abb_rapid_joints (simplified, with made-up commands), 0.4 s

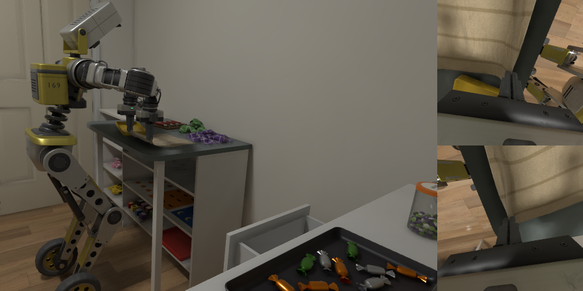R joints 77 85 -90 143 79 -83 -30, 259 -283 852, 0 0 -100, 100 -1 0, 2. L joints 80 0 -92 110 80 -92 20, 261 -77 853, 0 0 -100, -100 1 0, 2. Torso joints 355. Base. Camera -371 -1455 1142, 65 73 -23, 76 -65 7
T_ROB_R: MoveAbsJ [76.6,85.1,-89.5,143.4,78.6,-83.3,-30.2], v10, fine, tool0;
T_ROB_R: g_MoveTo 2.1;
T_ROB_L: MoveAbsJ [80.0,-0.4,-91.9,109.8,80.0,-91.6,19.6], v10, fine, tool0;
T_ROB_L: g_MoveTo 2.0;
Set_torso [355.1];
Set_base [0.0,0.0,0.0];

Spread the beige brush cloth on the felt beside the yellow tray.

T_ROB_R: MoveAbsJ [78.6,85.6,-87.0,143.5,82.9,-85.8,-31.0], v50, fine, tool0;
T_ROB_R: g_MoveTo 44.1;
T_ROB_L: MoveAbsJ [81.4,-0.3,-89.7,110.2,82.1,-93.2,19.7], v50, fine, tool0;
T_ROB_L: g_MoveTo 44.0;
Set_base [0.1,0.0,0.0];
